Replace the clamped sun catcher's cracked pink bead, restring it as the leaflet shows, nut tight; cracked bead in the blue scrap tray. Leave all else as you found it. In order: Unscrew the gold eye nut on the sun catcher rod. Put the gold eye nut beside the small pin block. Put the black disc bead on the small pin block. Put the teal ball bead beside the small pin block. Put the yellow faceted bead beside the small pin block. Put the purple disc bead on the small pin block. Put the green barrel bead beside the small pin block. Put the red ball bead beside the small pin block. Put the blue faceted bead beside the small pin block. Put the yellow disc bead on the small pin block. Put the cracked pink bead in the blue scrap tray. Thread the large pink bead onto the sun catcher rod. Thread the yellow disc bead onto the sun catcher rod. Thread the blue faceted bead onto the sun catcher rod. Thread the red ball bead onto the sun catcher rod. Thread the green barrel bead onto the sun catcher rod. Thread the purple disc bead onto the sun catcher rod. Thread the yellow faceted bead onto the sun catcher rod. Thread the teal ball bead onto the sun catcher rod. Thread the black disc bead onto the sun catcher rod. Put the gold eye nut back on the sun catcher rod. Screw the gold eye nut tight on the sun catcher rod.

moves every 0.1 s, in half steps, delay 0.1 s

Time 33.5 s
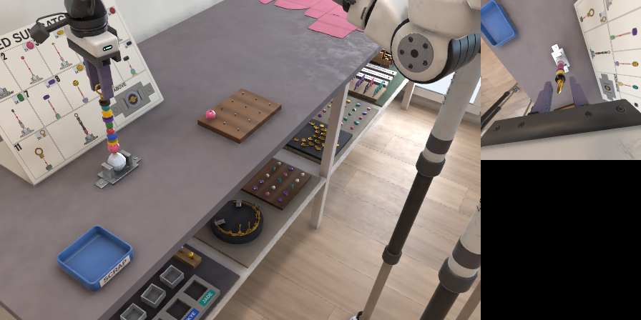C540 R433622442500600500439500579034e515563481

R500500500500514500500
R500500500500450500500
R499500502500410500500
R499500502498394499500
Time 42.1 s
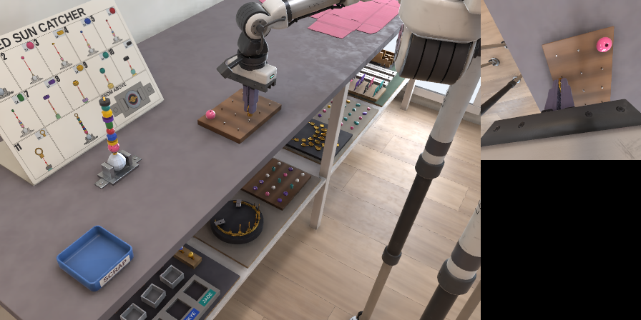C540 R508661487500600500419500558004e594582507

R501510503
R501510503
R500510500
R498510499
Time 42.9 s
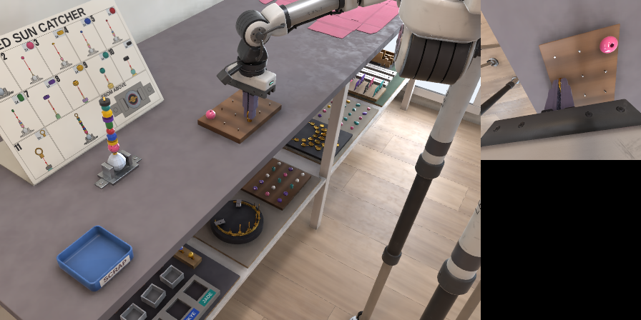C540 R508666488500600500419500558004e594584507

hold
R500502500
hold
hold
R500502500500500500515
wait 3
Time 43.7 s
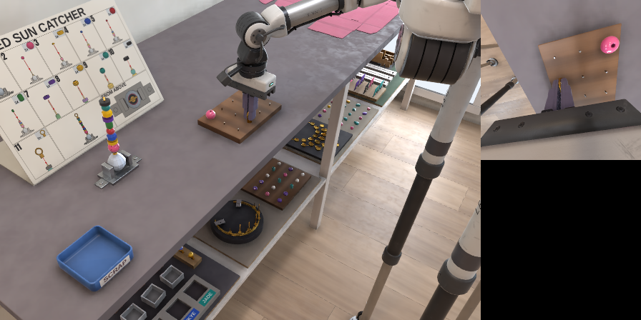C540 R508667488500600500419500558008e593584507

hold
hold
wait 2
R500488500
R500470500
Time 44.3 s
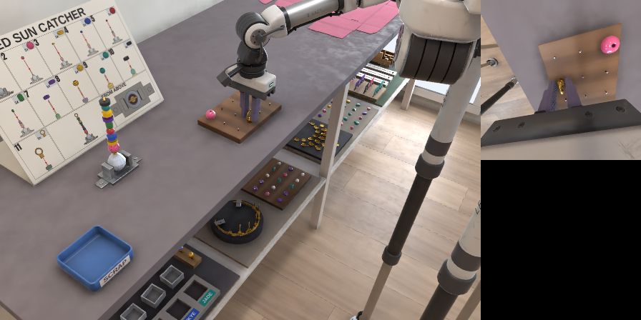C540 R508667488500600500419500558019e593584507

R496446499
R489428494499500502500
R473426487492500506500
R453436476484500510504
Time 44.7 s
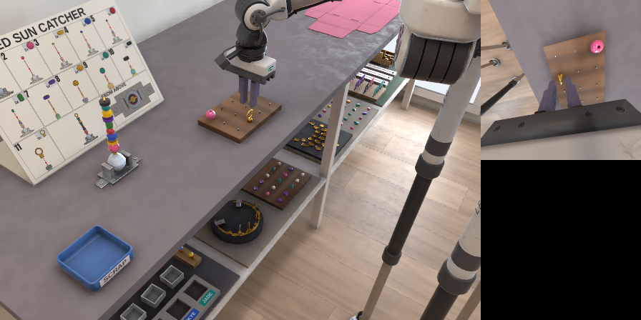C540 R506654487499600499419500558019e594578507

R430450464479500514500e473518506
R413462457475502519506
R405466455472502520500
R405466455472500520503
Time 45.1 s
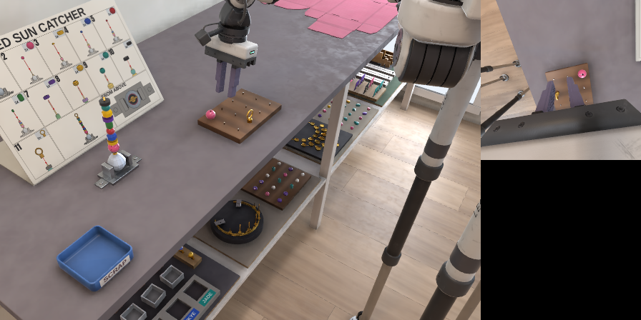C540 R490643479487598483419500559025e588581508

R406468453472500522500
R406466453472500522500
R405464455472500522500
R405466455472500520505
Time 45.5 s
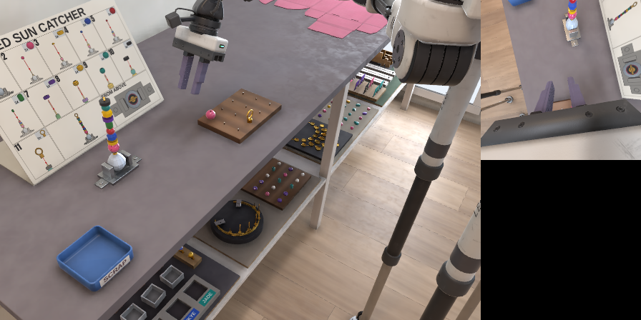C540 R470636468473589462419500558028e576589508

R406466453472500520500
R408464453472500520500
R417470456475502519500
R430476456480502517500
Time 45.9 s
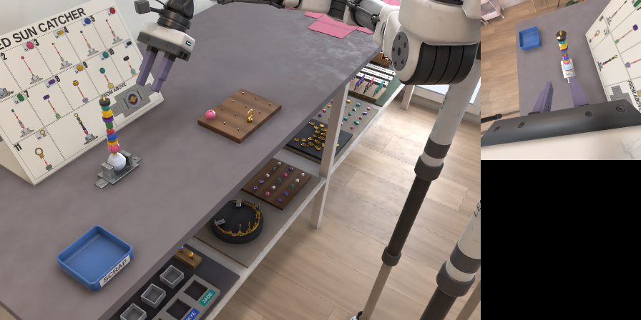C540 R449628458461574445419501558033e562597506

R447484457488500511500
R460494462
R473498472
R487500483
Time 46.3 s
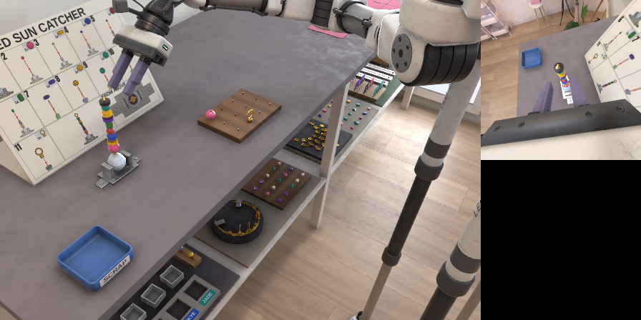C540 R438625449457567439419500558033e552601503

R494500492
hold
hold
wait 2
R494500492
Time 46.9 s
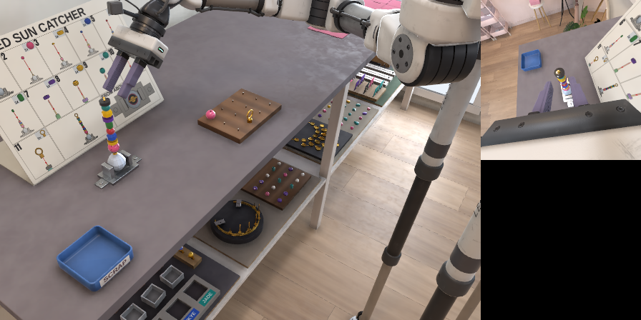C540 R437625447457567440419500558033e550601503

R488500484
R483502475
R480502472
R482502477
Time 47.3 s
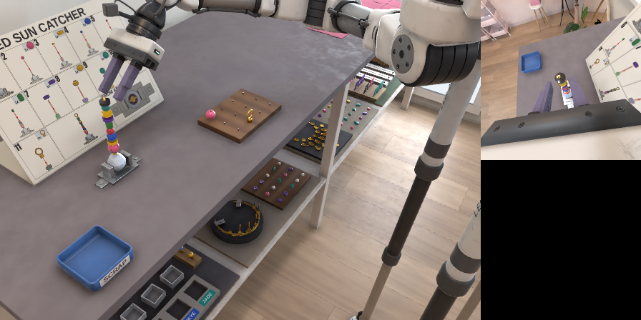C540 R435625444457567440419500558033e547600502

R490502486
R496500494
hold
R500500500500500500468
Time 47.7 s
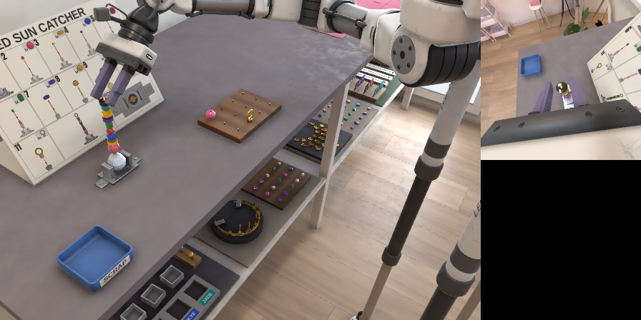C540 R432625440457567440419500558033e544600501

hold
hold
hold
hold
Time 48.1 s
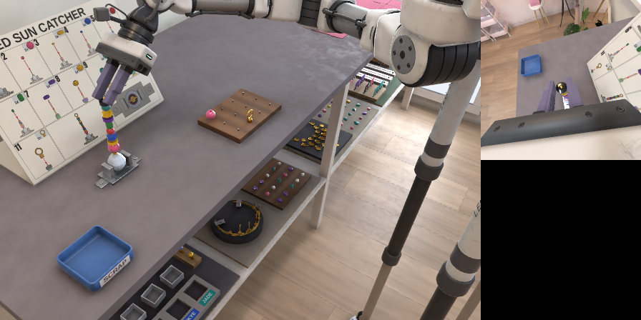C540 R432625440457567440419500558021e544600501

hold
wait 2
R500486500
R500472500
R504456501
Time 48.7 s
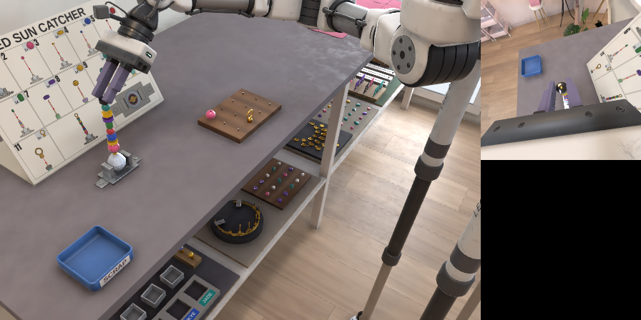C540 R432623440457567440419500558021e544599501

R508448507
R522458518
R539478528
R558500540
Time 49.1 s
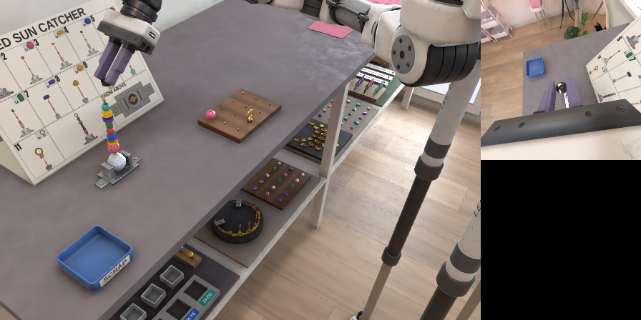C540 R436614443457567440419500558021e546594502

R572518551
R575534554
R574544551
R572550551
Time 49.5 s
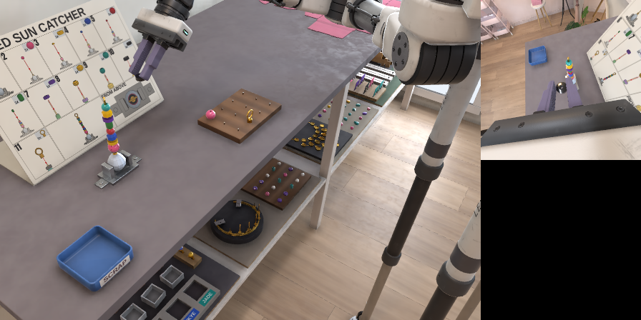C540 R451619454456567440419500559021e562599506

R570554550
R571556548
R570558550
R570556550
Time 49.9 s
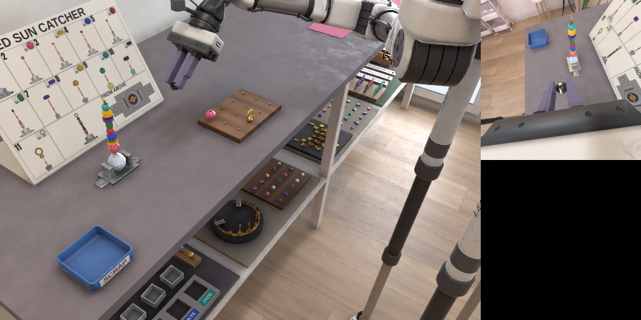C540 R467631465456567440419500558021e579608505

R568556549
R569558548
R565560546
R555560539
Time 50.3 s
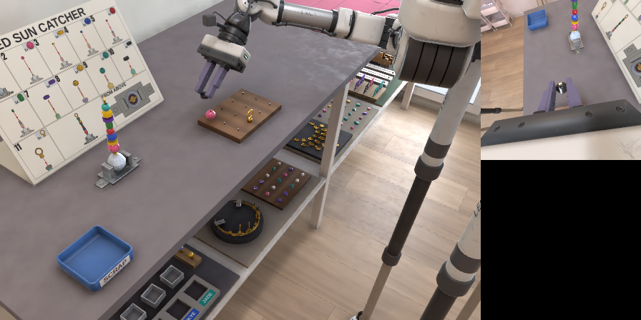C540 R482644476456567440419500558021e595615501

R543560531
R529558520500500500500
R519552513
R510536508
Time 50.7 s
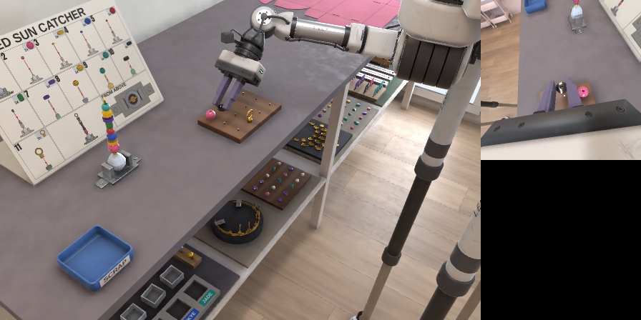C540 R490657482456567440419500558021e603621496

R505522504
R501512503
hold
hold
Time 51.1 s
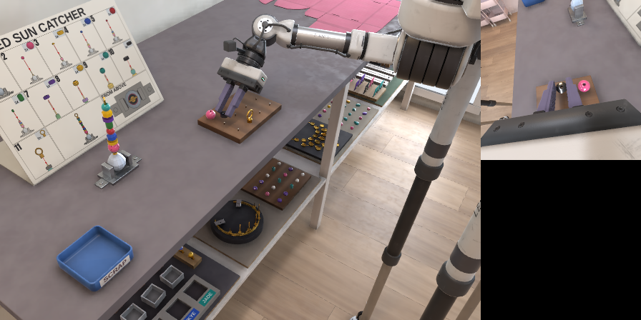C540 R491661483456567440419500559021e604624495

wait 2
R500502500
R500506500
R500508500
R500510500
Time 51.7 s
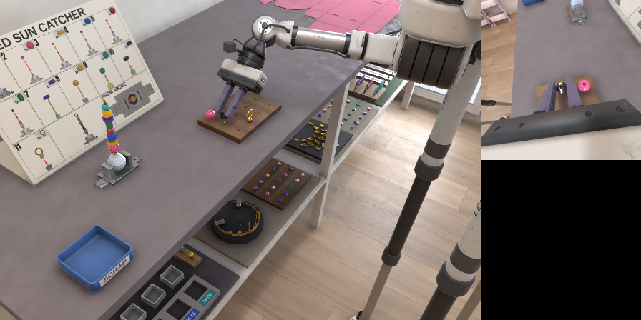C540 R491662483457567440419500558021e604624494

R500510500
R500510500
R500510500
R500510500
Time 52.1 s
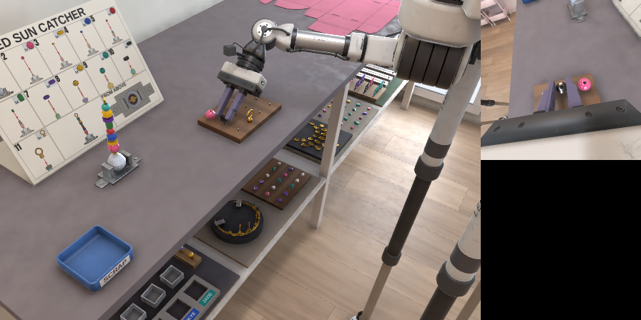C540 R491664483457567440419500558021e604625494

R499510502
R499512502
R500512500
R500510500
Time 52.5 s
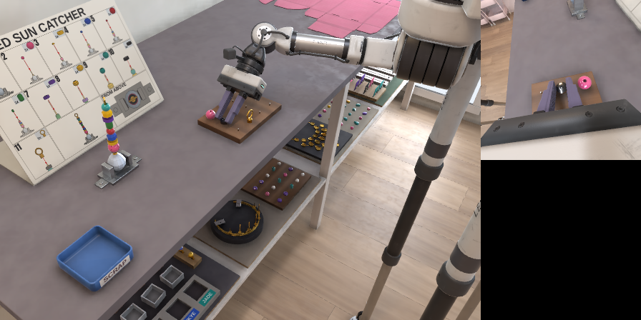C540 R491667483457567440419500558021e604626494

R500508500
hold
hold
R500500500
hold
hold
hold
R500500500500500500513
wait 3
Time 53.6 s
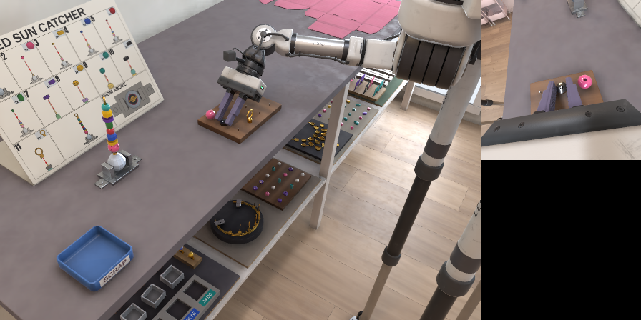C540 R491668483457567440419500558021e604626493

hold
hold
hold
hold
R500488500
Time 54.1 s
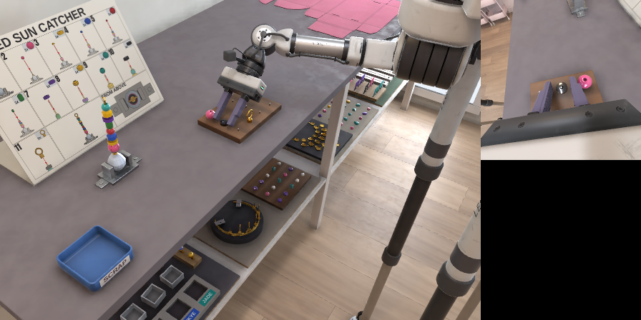C540 R491668483457567440419500558034e604626493

R499474497
R491452495
R480434489
R459434476
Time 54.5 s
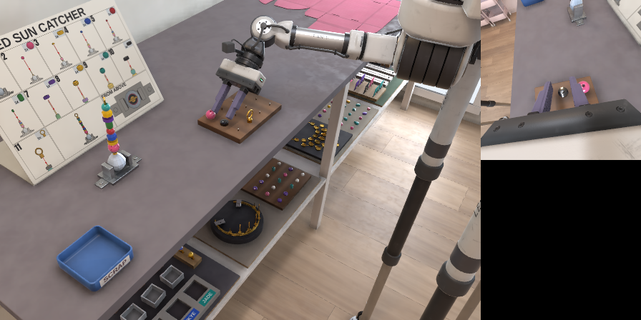C540 R490660482456567440419500559034e604624495

R440442466
R428450458
R424454454500500500497
R422456456
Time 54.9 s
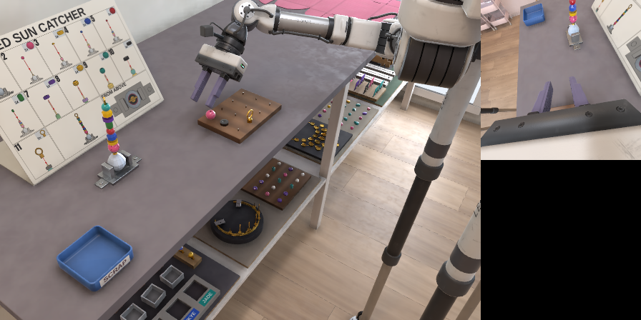C540 R476647474457567440419500558034e594618500

R420458455
R420458455
R420458455
R422458454
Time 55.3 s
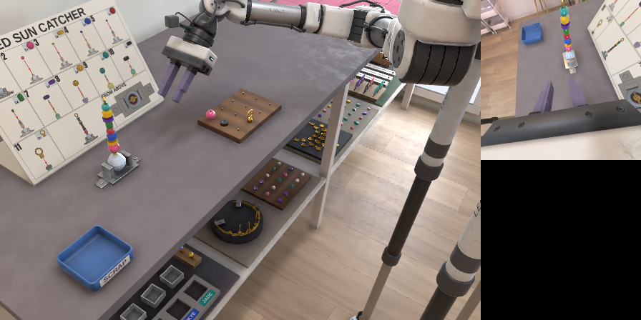C540 R459638464457567440419500558031e576612504

R424462454
R435470456
R445480455
R453488455
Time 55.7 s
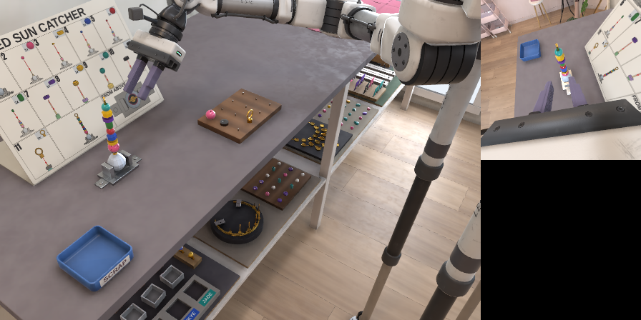C540 R444630454457567440419500558031e559606504

R459492453
R464496455
R469500458
R478500470
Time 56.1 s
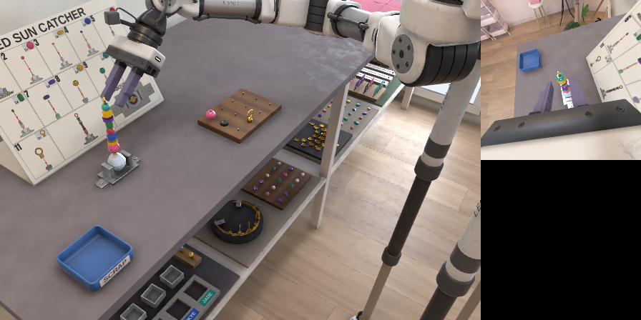C540 R435629444457567440419500558031e549603501

R487500483
R494500494
hold
R500500500
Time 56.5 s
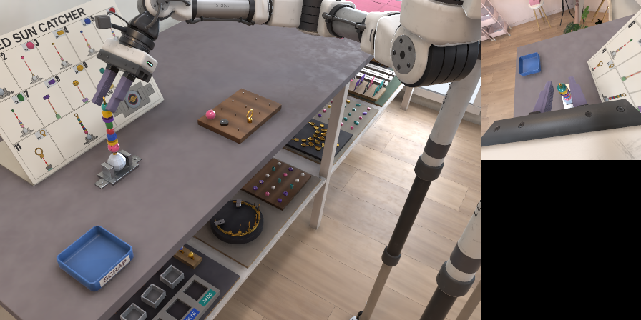C540 R432629440457567440419500558031e545603500

hold
hold
R500500500500500500469
hold
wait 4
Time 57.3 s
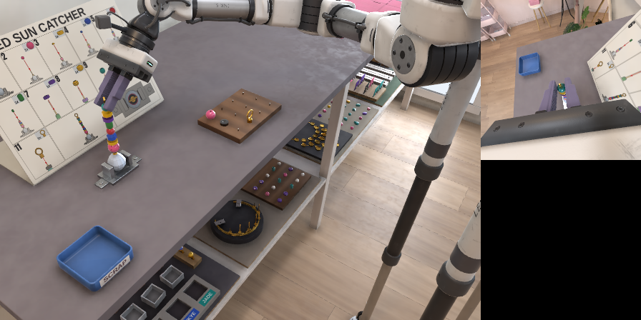C540 R432629440457567440419500558016e545603500

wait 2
R500486500
R500468500
R500446500
R504434501
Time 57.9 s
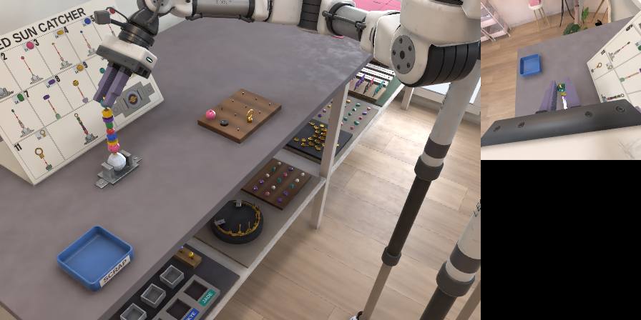C540 R432626440456567440419500558016e544601500

R518444510
R536464520
R559488532
R577510540
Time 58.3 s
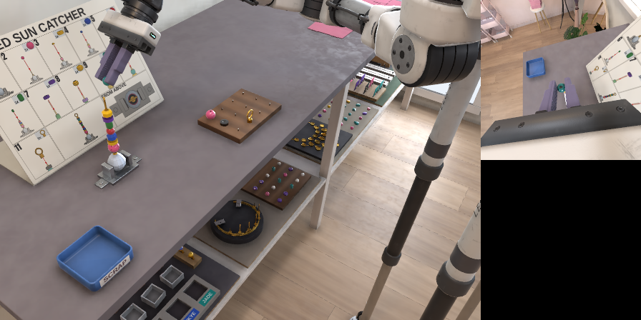C540 R436614442456567440419500559016e547595502

R586530545
R586542545
R584552544
R583556544
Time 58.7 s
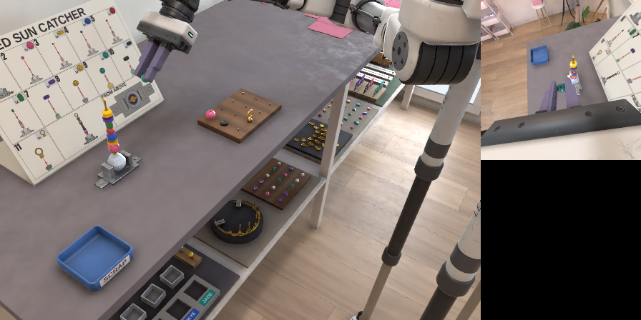C540 R454619452456567440419499559016e566602506

R583558542
R583556542
R583556544
R581558543
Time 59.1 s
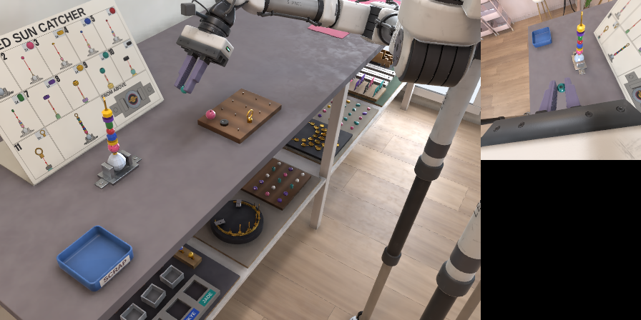C540 R472632462456567440419500559016e587611504

R581558543
R579558541
R569560535
R555564531
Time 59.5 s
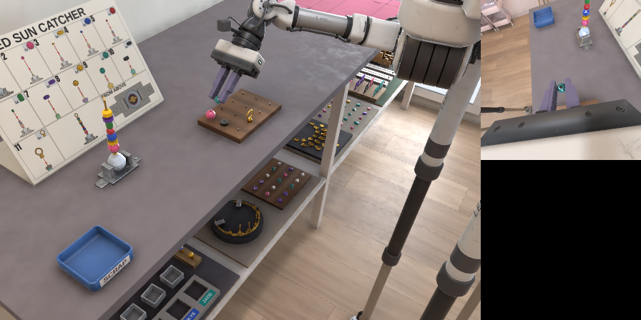C540 R490645471456567440419500559016e605618497

R539562521
R525556512
R513542506
R505526504
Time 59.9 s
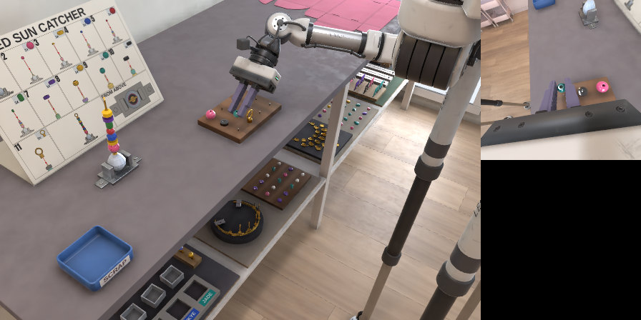C540 R499658476457567440419500558016e613624491

R501512503
hold
R500500500
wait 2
R500502500
R500506500
